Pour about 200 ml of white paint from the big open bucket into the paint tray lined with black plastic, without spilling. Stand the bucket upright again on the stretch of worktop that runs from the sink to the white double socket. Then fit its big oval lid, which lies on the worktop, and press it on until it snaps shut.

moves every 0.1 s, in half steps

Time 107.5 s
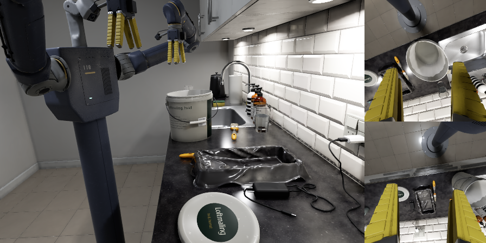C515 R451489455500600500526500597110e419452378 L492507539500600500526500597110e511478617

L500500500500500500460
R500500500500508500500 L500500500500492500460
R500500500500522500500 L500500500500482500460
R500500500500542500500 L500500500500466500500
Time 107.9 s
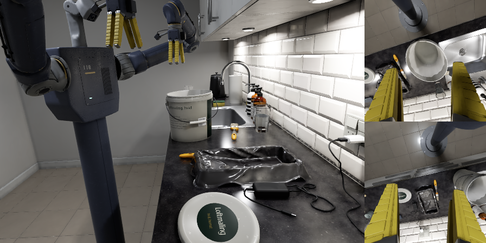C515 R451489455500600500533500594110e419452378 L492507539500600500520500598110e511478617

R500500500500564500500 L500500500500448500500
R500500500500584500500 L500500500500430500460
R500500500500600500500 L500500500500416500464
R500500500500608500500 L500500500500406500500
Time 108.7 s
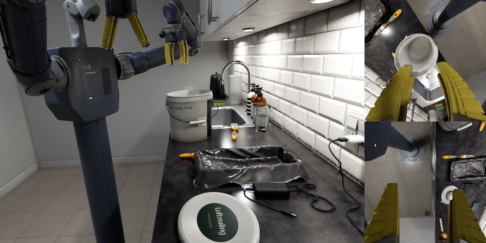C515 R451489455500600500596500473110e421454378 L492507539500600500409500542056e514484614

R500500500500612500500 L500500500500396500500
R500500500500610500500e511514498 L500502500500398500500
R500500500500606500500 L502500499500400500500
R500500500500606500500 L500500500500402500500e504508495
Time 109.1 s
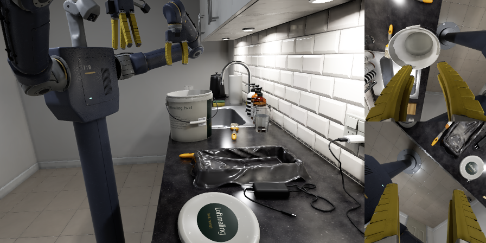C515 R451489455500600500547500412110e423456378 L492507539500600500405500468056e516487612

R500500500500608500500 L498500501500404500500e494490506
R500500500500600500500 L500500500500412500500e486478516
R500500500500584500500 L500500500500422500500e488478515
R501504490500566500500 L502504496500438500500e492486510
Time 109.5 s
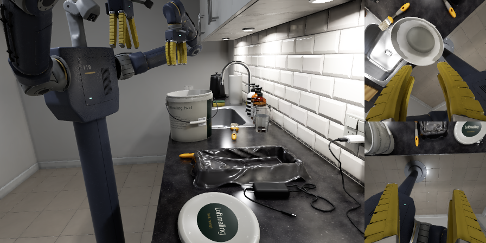C515 R451489455500600500481500402110e424457378 L492507539500600500441500419056e514484614

R503512472500552500500 L510514489500452500500e500498500
R509520447500542500500 L519526478500458500500e510514489
R514526425500538500500 L526538470500460500500
R516532409500538500500 L530546465500462500500
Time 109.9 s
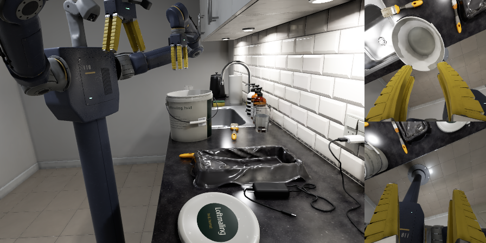C515 R453494442500600501451500413110e418462371 L496513534500600500469500405056e516486612

R515536401500540500500 L532548461500462500500
R516536398500540500500 L534550460500460500500
R518536397497538499500 L534550460499460498500
R519536398497538499500 L535550461499462498500
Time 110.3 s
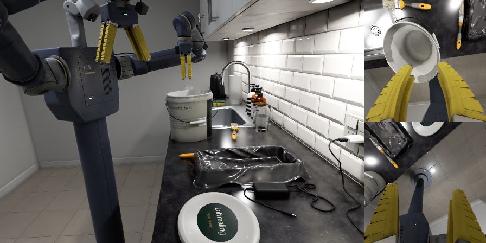C515 R457502420500600501428500431110e404470361 L503524526500600500499500400056e520494605

R517536399497538499500 L535550461499462498500
R516534402499536498500 L533548463499464498500
R514530410499532498500 L530544465500468500500
R513526428497526499500 L525536472500474500500
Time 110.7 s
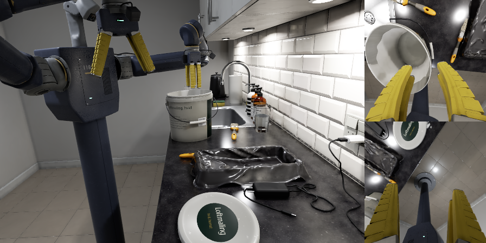C515 R460509401500600501412500452110e393476355 L510534518499600501524501403056e523502599

R510520449497520499500 L518526479499480498500
R507510470497512499500 L510514489499488498500
hold
R501500497 L502502499
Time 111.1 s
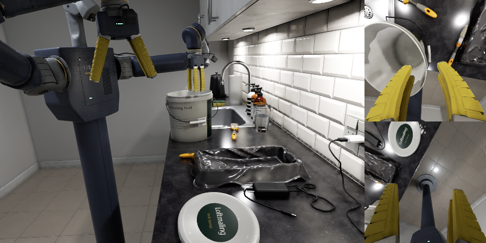C515 R461511395500600500409500459110e391478354 L512537516500600500531500405056e524505597

R500500500500500500500
R500500500
L500504500500500500488
L501512502
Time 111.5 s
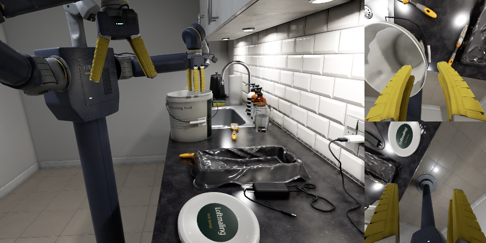C515 R461511395500600500409500459110e391478354 L512537516500600500531500405056e524505597

L499530503
L499548503503500501500
L498562501
L500566500503500501500
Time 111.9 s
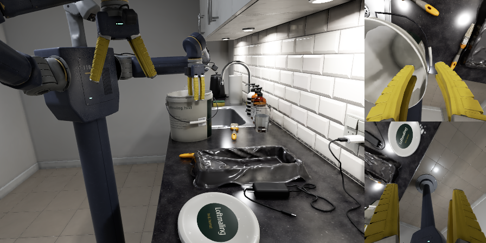C515 R461511395500600500409500459110e391478354 L512548516499600502531502405046e523511597

L499568503
L499566503
L499554503503500501500
L498538501
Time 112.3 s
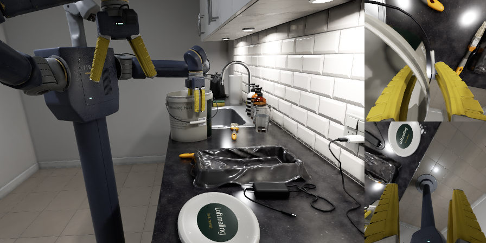C515 R461511395500600500409500459110e391478354 L512561517499600504531504405046e523519598

L499520498
L500508500
hold
hold
L498500501500500500460
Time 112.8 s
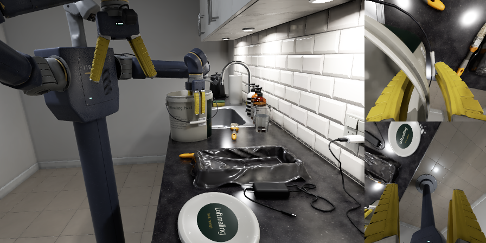C515 R461511395500600500409500459110e391478354 L512563516499600504531504405046e522520598

L498500501500500500460
L500500500500500500460
hold
hold
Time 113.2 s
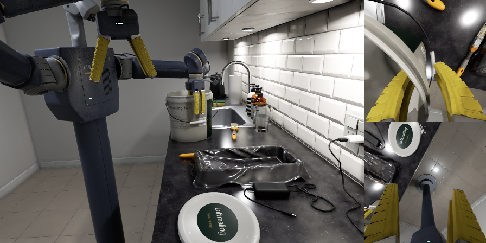C515 R461511395500600500409500459110e391478354 L512563517499600504531504405038e522520598

L500500500500500500462
hold
hold
hold
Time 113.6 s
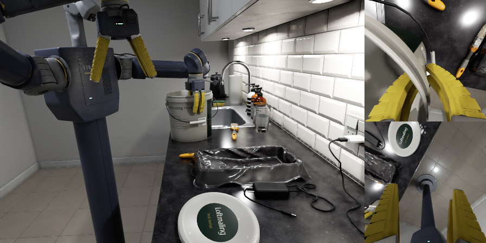C515 R461511395500600500409500459110e391478354 L512563517499600504531504405002e522520599

hold
hold
hold
R501508497501502494500 L499492498503500501500
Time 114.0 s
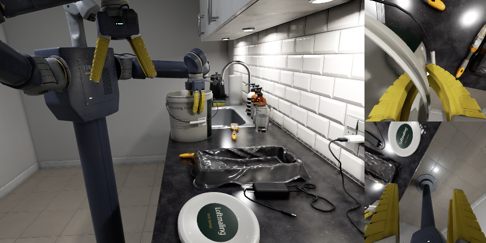C515 R461511395500600500409500459110e391478354 L512563517499600504531504405001e522520599

R504518495502504489500 L499482498509500504500
R505534490504506481500 L499466498518500505500
R509546487506508475500 L500448496520500506500
R510554482507510470500 L499432484
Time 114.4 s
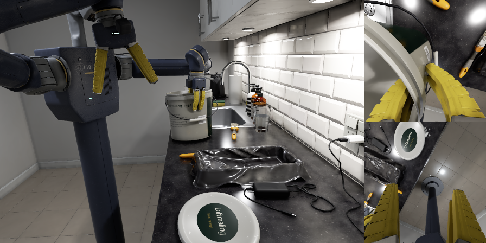C515 R463517393512599503408512463110e385487350 L512558517495599514531515406001e525514593

R510558482507510467500 L496422472502504499500
R508558483506510465500 L493418459491506496500e507462467
R510558482506510465500 L491418451486506497500
R512558481507512467500 L494416438481506496500
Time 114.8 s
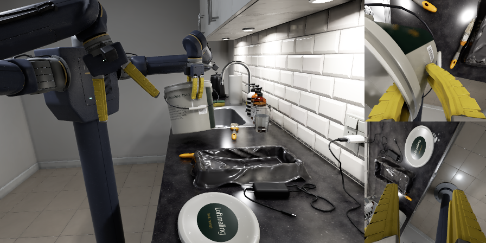C515 R465528390533594505411533470110e372502347 L511545510497600508528508404002e526508587

R511558484509512466500 L494426430481508496500
R508558483508510464500 L495440421480510494500
R509558480506510465500 L496452415478510495500
R510556482506512465500 L497454417478510495500
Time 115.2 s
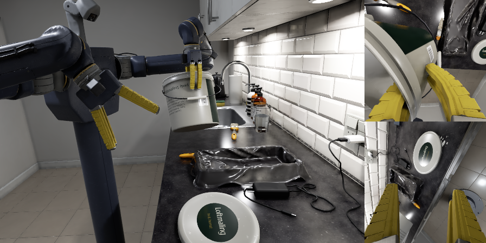C515 R467541386556583506420556479110e356512347 L510532494501599489522489403002e528507577

R510558482506512465500 L497454417478510495500
R508558483506510465500 L499456416477510493500
R510558482506510465500 L502460413475510494500e500518441
R510558482508512464500 L507466413476510496500e499526442
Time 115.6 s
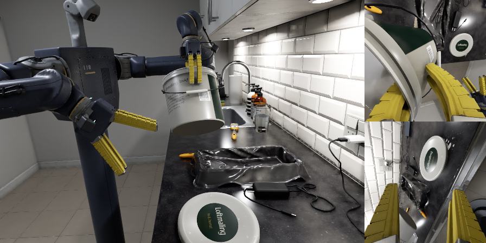C515 R470555382577564504437577490110e343517350 L510524474504595468513467406002e528510565

R508554483507510467500 L507472417477510498500e497526450
R504538488504506476500 L506480442482506497500e497516469
R501522494501504487500 L505486471489502498500e498508485
R502512496500504493500 L505490485494502499500e499502491
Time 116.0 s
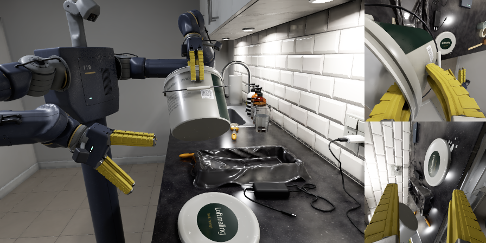C515 R471563379587550502450587496110e339521351 L511522461503589455508455411001e528516558

R502510496501502494500 L505490485497502499500e500500493
R502510499501502494500 L504490483496502500500e500502493
R505510504501500494500e499522503 L502488485493502500500e498504494
R508510505501500494500e499538506 L502490485493502500500e498506494
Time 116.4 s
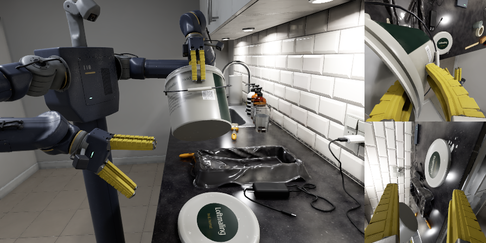C515 R472565379589545502455589497110e338524351 L512521457502587451507451413001e527517556

R504510500501502494500e492548510 L503490482494502499500e499506491
R498510494500504493500e485550514 L503490482494502499500e499506491
R495512492502504492500e480550517 L503490475492504498500e497510488
R499514491502504492500e482556521 L510490449483506499500e494528475
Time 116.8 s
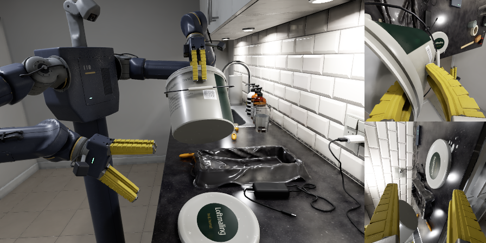C515 R472567378591541500459591499110e336534354 L513521452502585447504447415001e527519553

R500514493502504492500e485556521 L517490423474508500500e489542460
R498510494 L521490413471510499500e486550455
L522490415468510499500e481554455
L525492420468508499500e479556459
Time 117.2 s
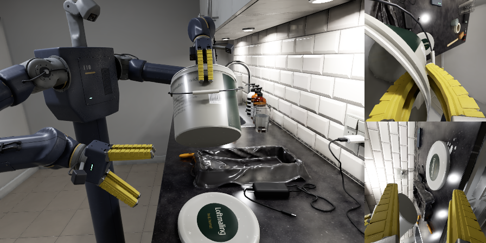C515 R472569377593538499462593500110e334540357 L517520434497573432499432427001e524530543

L530494424468508501500e477558460
L532494428466508502500e474558462
L537496432466508502500
L539496435466506502500
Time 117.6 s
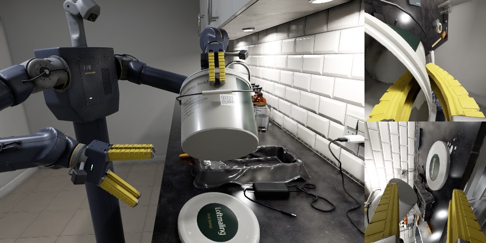C515 R472569377593538499462593500110e334541357 L524521418491555417496417445001e518541534

L540494437466506502500
L540494437466506502500
L543496440466506502500
L548500453467506504500
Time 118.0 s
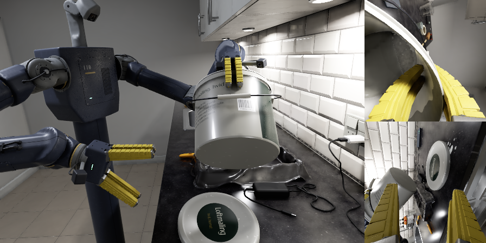C515 R472569377593538499462593500110e334541357 L533522406486537408495407463001e512549524

L557502474470504505500
L568502495472500504500
L566504508476500503500
L552500512482500502500
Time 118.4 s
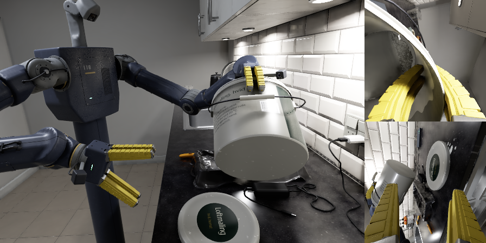C515 R472569377593538499462593500110e334541357 L547525401483516403497401484002e508552520

L531494509487498501500
L512492504
hold
L496490500497502502500
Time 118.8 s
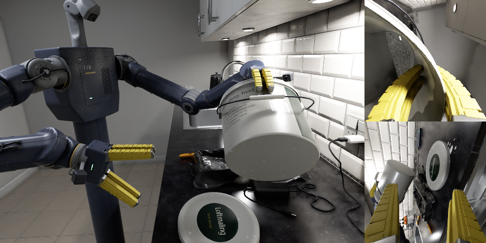C515 R472569377593538499462593500110e334541357 L552525402484512402498401488002e508551520

hold
hold
hold
hold
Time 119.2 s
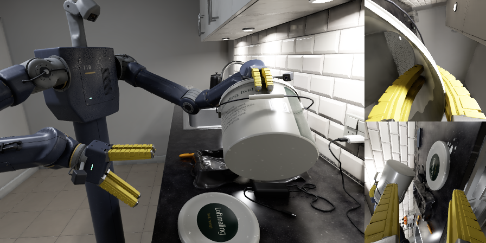C515 R472569377593538499462593500110e334541357 L552525402483512402498401488002e509551520

hold
hold
hold
hold
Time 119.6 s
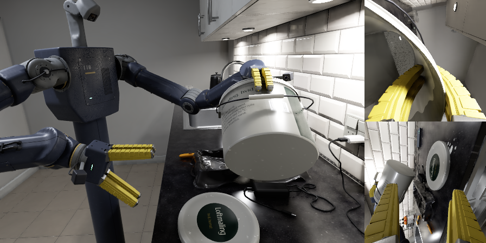C515 R472569377593538499462593500110e334541357 L552525402483512402498401488002e509551520

hold
hold
hold
L499496503
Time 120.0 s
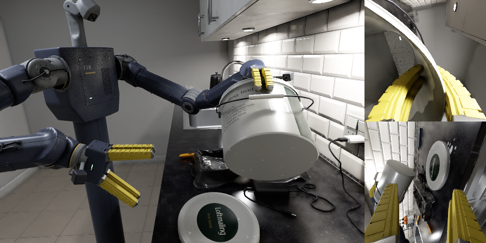C515 R472569377593538499462593500110e334541357 L552525402483512402498401488002e509551520

L500498507493500500500
L499500510488502500500
L499502513487504501500
L500504514487504501500
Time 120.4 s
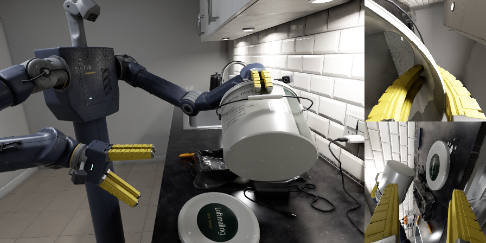C515 R472569377593538499462593500110e334541357 L552526404482508402498400492002e508554520

L500506514486502500500
L500504514484502501500
L499500513484502501500
L499502510485502502500
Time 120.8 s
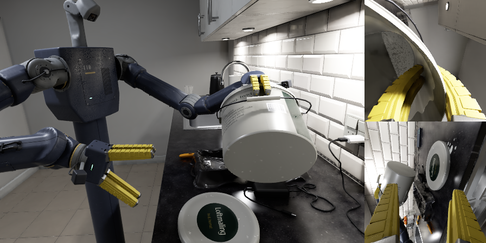C515 R472569377593538499462593500110e334541357 L552529407480500402498400500002e506558522

L501500509487500501500
L499498510488500503500
L498498508488500503500
L500500507488502503500
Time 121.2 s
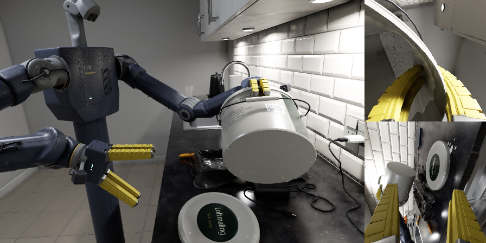C515 R472569377593538499462593500110e334541357 L552530409480494402499400506002e504562522

L500498507488500500500
L499496506489500502500
L498496504
hold
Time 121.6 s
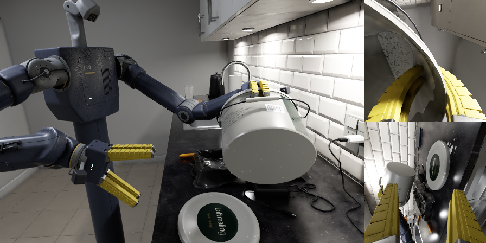C515 R472569377593538499462593500110e334541357 L552531410480491402499400510002e503563522

hold
hold
hold
hold
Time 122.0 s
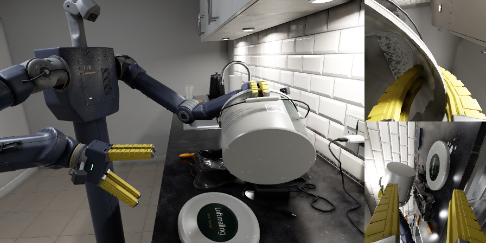C515 R472569377593538499462593500110e334541357 L552531410480491403499400510002e503563522

hold
L498490501
hold
hold
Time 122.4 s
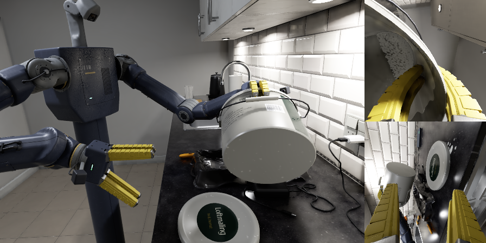C515 R472569377593538499462593500110e334541357 L552530410480490403499400510002e503563522

L497494499
hold
hold
hold
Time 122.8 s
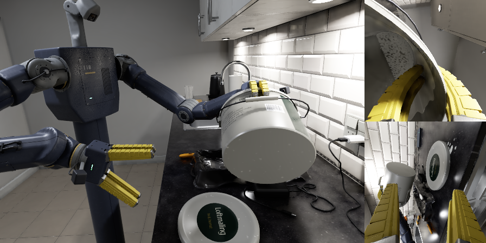C515 R472569377593538499462593500110e334541357 L552530410480490403499400510002e503563522

hold
hold
hold
hold
